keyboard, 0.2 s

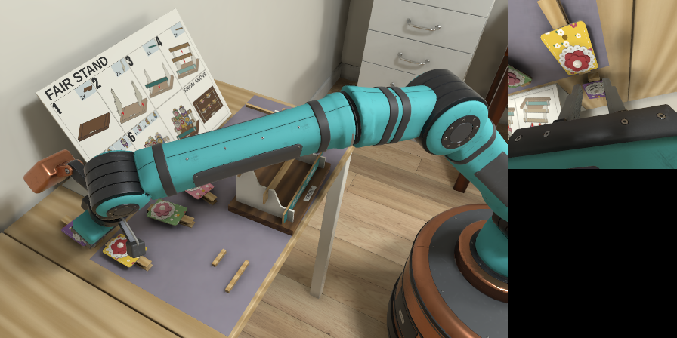R -288 670 526, -39 88 28, -57 1 -82, 35. Base. Camera 720, 0 69 73, 100 0 0

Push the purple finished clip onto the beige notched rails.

-
